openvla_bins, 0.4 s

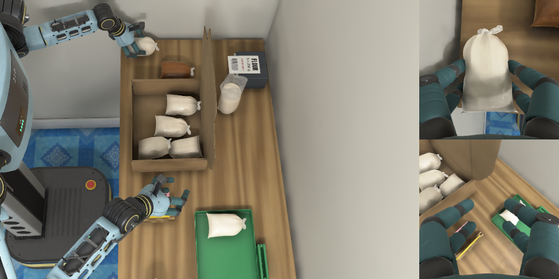R -95 144 1246, 51 -15 85, 75 56 -35, 39, tips 18 -28 131, 19 28 131, -19 28 131, -19 -28 131. L -265 -347 1685, 36 25 90, 11 94 -31, 49, tips 18 30 131, 19 -36 131, -19 -38 131, -19 33 131. Base. Camera 1465, 9 -40 -91

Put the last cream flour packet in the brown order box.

128 128 128 128 128 128 91 128 128 128 128 128 128 128 128 128 128 128 128 137 124 71 128 126 129 81 129 133 129 128 120 130 128 119 129 128 136 130 128 128 128
